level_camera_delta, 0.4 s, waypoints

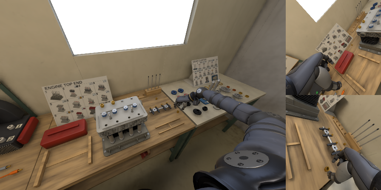R 294 576 541, 0 100 0, -86 0 51, 18, tips 15 24 124, 15 70 125, 7 43 74, -10 40 66, -21 39 59. L -506 273 154, 0 100 -1, -3 -1 -100, 43, tips 15 -7 125, 15 -87 126, 6 -43 74, -10 -40 66, -22 -39 60. Base. Head -23 39. Camera 624, 0 63 78, 100 0 0

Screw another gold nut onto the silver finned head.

R501520499500456500499t500500500i500499500m500500500r500500499l500500500 L500500500500500500499t500500500i500500500m500500499r500501499l500500500 B500500500 E501500
